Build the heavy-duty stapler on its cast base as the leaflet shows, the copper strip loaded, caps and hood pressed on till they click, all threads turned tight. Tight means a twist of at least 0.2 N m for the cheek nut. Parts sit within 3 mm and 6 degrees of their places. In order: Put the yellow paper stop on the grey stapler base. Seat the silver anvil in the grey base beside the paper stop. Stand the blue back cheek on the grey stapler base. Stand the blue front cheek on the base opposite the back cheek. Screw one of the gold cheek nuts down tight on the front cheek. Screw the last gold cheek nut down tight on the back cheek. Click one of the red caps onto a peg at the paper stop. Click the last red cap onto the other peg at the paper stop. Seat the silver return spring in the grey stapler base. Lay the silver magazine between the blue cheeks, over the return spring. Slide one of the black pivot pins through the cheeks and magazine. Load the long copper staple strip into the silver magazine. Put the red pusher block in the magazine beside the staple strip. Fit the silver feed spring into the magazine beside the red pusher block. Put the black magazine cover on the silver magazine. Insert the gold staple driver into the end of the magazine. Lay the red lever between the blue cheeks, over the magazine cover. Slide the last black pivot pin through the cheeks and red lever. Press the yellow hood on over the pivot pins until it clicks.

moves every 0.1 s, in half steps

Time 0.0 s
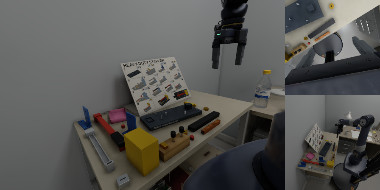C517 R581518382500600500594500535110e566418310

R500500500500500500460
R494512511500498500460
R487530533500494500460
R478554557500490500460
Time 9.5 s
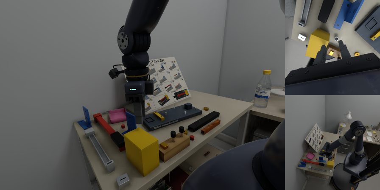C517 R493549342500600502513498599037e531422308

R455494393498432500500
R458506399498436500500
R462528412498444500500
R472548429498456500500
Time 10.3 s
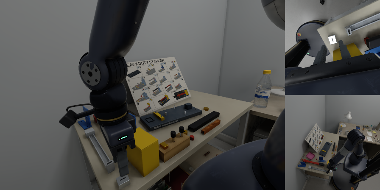C517 R481565313500600500452500588037e512429301

R502524500
R502504500500500500500
hold
hold
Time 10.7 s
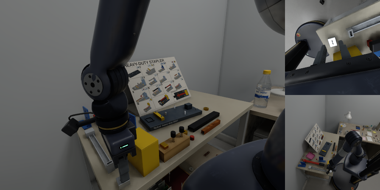C517 R481568313500600501452500588037e510431302

hold
R502500500
hold
R502500502
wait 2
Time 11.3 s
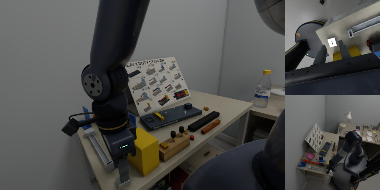C517 R481568314500600500452500588037e510431302

R502514500
R502530498
R502534500500502500500
R502528500
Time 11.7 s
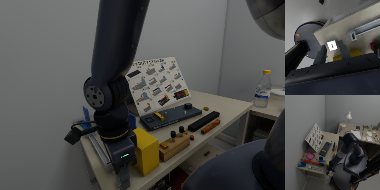C517 R481574314500600500453500588037e505434304

R502516500
R502504500500500502463
hold
R502498500500500500500
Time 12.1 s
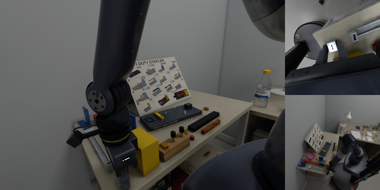C517 R481575314499600500453499588024e504436305

hold
hold
hold
R502494498
R502474498
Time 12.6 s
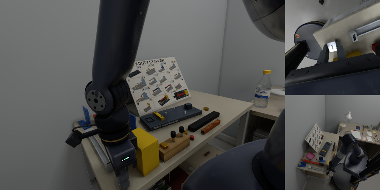C517 R481574313500600500453500588023e504436304

R502448500
R503424505500502500500
R505410509500506500500
R507404519500514500500
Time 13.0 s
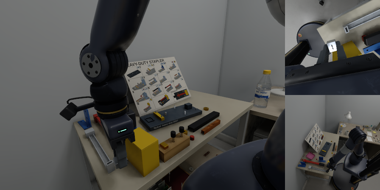C517 R482557315499600501456499590023e517426300

R511408534500524500500
R518428559500540500500
R525454582500554500500
R529482593500562500500
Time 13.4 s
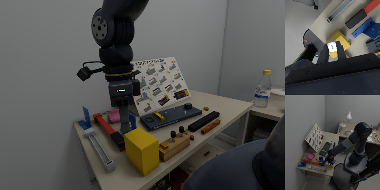C517 R486544329499600500488500599023e531420300

R531504597500564500500
R531516597500566498500
R531518597502566498500
R531518597502566500500
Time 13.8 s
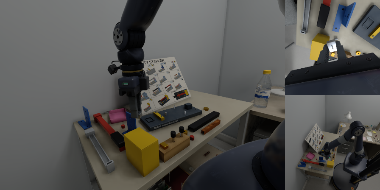C517 R492547350500600500537500593023e530423310

R531518597502564500500
R531520597500566500500
R531520595500566500500
R529526593502562500500
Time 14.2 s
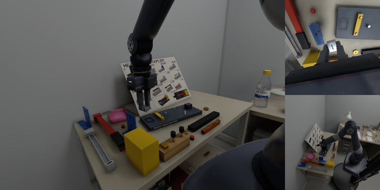C517 R499551372499600500577501564023e531429323

R526536585502556498500
R520548559502540500500
R511556534502524500500
R506552515502510500500
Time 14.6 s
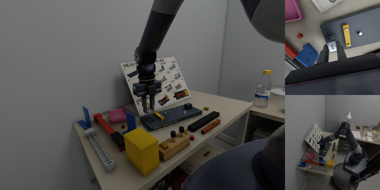C517 R502562383500600501591500542023e529437336

R503542505
R502522498500500500500
R500506498
hold
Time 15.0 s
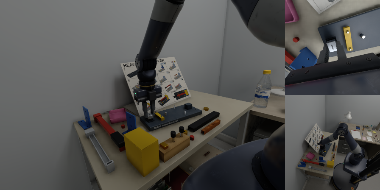C517 R502566384500600501591500542023e528441339

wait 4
R501498496
hold
R502498498
hold
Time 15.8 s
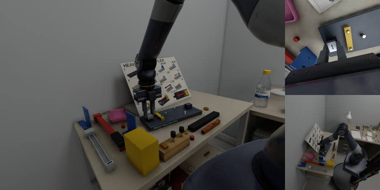C517 R502566383500600501591500542023e527441339

hold
R502500498
R502504498
R502508498
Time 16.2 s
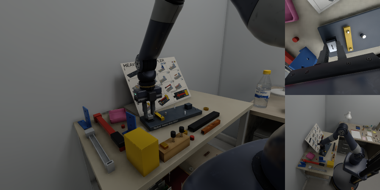C517 R502567383500600501591500542023e527441339

R502510498
R502510498
R502510498
R502498498
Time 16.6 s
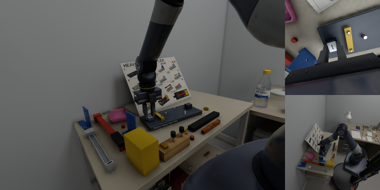C517 R502568383500600501591500542023e527442340

hold
hold
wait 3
R500498500
hold
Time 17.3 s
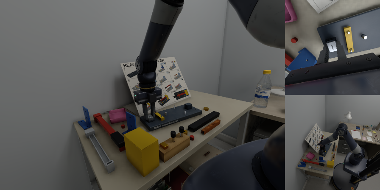C517 R502568383500600501591500542023e527442340

hold
R500496498
hold
R500500498
R502504500
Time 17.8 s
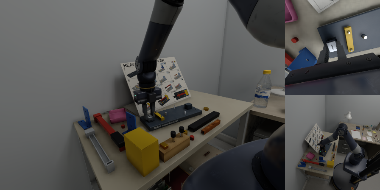C517 R502568383500600501591500542023e527442340

R502506500
R502506498
hold
hold
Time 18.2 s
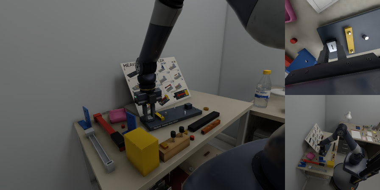C517 R502570383500600501591500542023e527443340

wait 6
R500498500500500500510
R500498500500500500508
hold
hold
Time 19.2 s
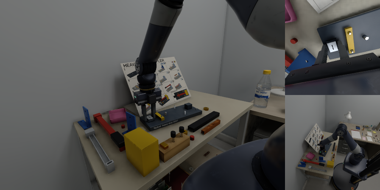C517 R502570383500600500591500542031e526443340

R500484498
R499454496
R486426484500492500487
R466406467500480500500
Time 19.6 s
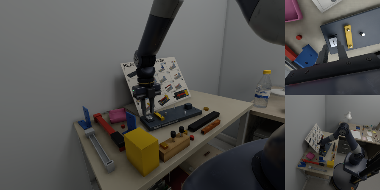C517 R500561382500600501590500544022e528437335

R445408448500472500500
R429424431500468500500
R436464438500472500500
R457508460498482500500
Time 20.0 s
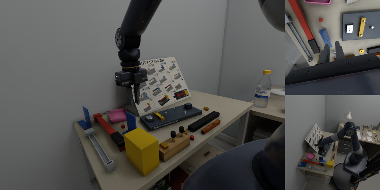C517 R487545369500600501578499562018e526429322

R480528481498492502500
hold
R500502498
R502498498500500500500
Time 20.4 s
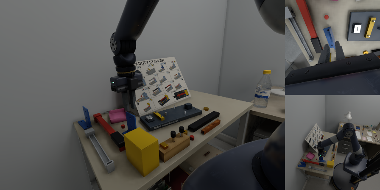C517 R484549367500600500576500565018e524431322

hold
hold
R502514500
R502530500
R502536498
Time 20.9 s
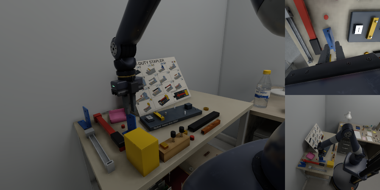C517 R484553367500600500576500565018e523432324

R502534498
R502530498
R502526498
R502514498
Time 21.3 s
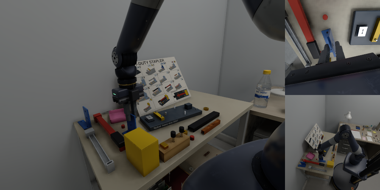C517 R484560367500600500576500565018e520436327

R502504500502500500482
hold
R502498498
hold
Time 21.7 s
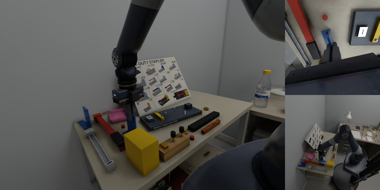C517 R484560367500600501576499565005e520436327

R502492498
R504470501
R509444505500506500500
R531430521500526502500
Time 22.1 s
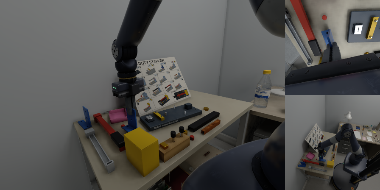C517 R485552368500600501579499561005e522433324

R557432536500544502500
R576456547498558500500
R583482554500566500500
R587494557500570500500
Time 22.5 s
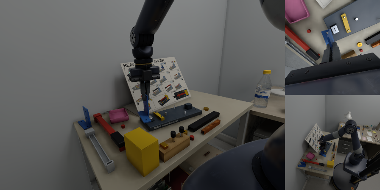C517 R502544379499600501598501521005e533428325

R589494557500570500500
R589494557500570498500
R587494555500570498500
R587494557500570500500
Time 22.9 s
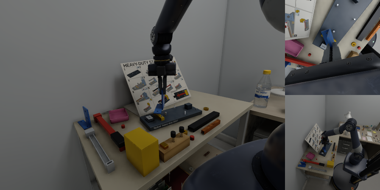C517 R521543391500600500595500467005e542429330

R587494557500570500500
R587494555500570500500
R585494555502568500500
R585496554502568498500
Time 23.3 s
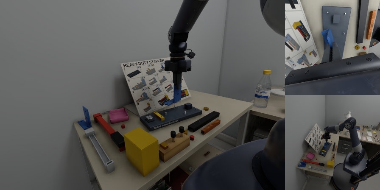C517 R538542402499600501569501428005e550432337

R578502549500562498500
R552520534500542500500
R526534516500520500500
R510526503502508500500
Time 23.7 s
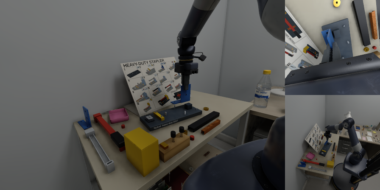C517 R550547410500600500542500409005e555437343

R502508500502502500500
hold
hold
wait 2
R501500496
